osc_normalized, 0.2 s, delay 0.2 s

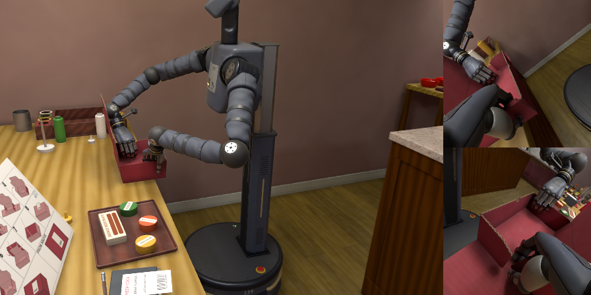R 468 -121 797, -14 -3 -99, -32 95 2, 18, tips 15 29 124, 21 63 125, 5 61 124, -12 58 121, -27 64 109. L 382 126 818, 1 -4 -100, -6 100 -4, 3, tips 16 -42 122, 19 -60 124, 4 -61 124, -12 -61 121, -27 -63 109. Base. Camera 554 1522 1480, -28 -89 -37, -96 29 2

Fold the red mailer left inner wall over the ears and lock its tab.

[-0.009, -0.002, 0.072, 0.000, 0.000, 0.000, 0.49, 0.000, 0.026, -0.001, 0.000, 0.000, 0.000, -0.001, 0.008, 0.002, 0.000, 0.000, 0.000, 0.000, 0.000, 0.000, 0.000, 0.000, 0.000, 0.000, 0.000, 0.000, 0.99, 0.000, 0.000, 0.000, 0.000, 0.000, 0.000, 0.000, 0.000, 0.000, 0.000, 0.000, 0.000, 0.000, 0.000, 0.000, 0.000, 0.000, 0.000]
